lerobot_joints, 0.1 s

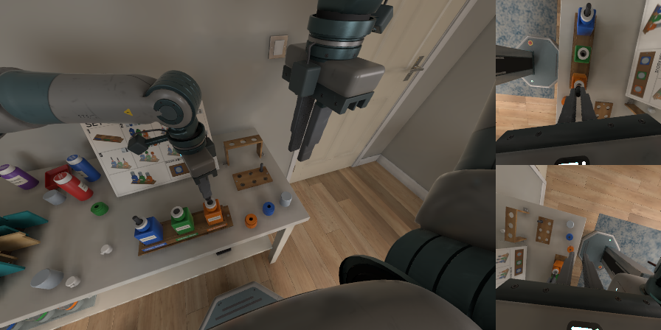R joints 137 49 -94 136 -47 90 -10, 354 -207 1158, 0 0 -100, -99 -11 0, 21. L joints 102 17 -87 124 -78 89 32, 431 0 998, 0 0 -100, 97 24 0, 11. Torso joints 658. Base. Camera 153 -27 1383, 64 -22 -74, -32 -95 1
{"right_j1.pos": 137.4, "right_j2.pos": 48.6, "right_j3.pos": -93.9, "right_j4.pos": 135.8, "right_j5.pos": -46.6, "right_j6.pos": 90.2, "right_j7.pos": -9.9, "right_grip.pos": 16, "left_j1.pos": 101.9, "left_j2.pos": 16.5, "left_j3.pos": -86.7, "left_j4.pos": 124.4, "left_j5.pos": -77.8, "left_j6.pos": 89.5, "left_j7.pos": 32.2, "left_grip.pos": 8, "t1.pos": 657.6, "forward.pos": 0.0, "left.pos": 0.0, "turn_left.pos": 0.0}

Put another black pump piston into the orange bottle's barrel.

{"right_j1.pos": 137.4, "right_j2.pos": 48.6, "right_j3.pos": -93.9, "right_j4.pos": 135.9, "right_j5.pos": -46.6, "right_j6.pos": 90.2, "right_j7.pos": -9.9, "right_grip.pos": 16, "left_j1.pos": 101.7, "left_j2.pos": 16.6, "left_j3.pos": -86.9, "left_j4.pos": 124.6, "left_j5.pos": -78.1, "left_j6.pos": 89.4, "left_j7.pos": 32.2, "left_grip.pos": 6, "t1.pos": 657.7, "forward.pos": 0.1, "left.pos": 0.0, "turn_left.pos": 0.0}
